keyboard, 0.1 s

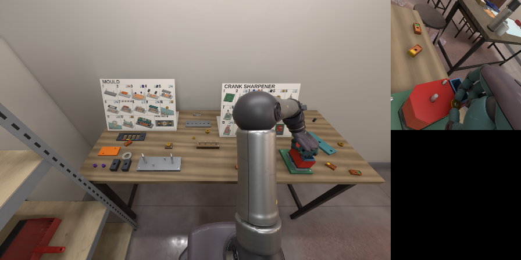R 483 547 398, 9 100 -3, 66 -8 -75, 5, tips 17 32 107, 18 60 108, 7 44 68, -10 40 60, -21 40 55. Base. Head 0 45. Camera 1418, 0 71 71, 100 0 0

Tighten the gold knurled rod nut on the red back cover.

> d1 f1 w1 i1 e12 l1 x5
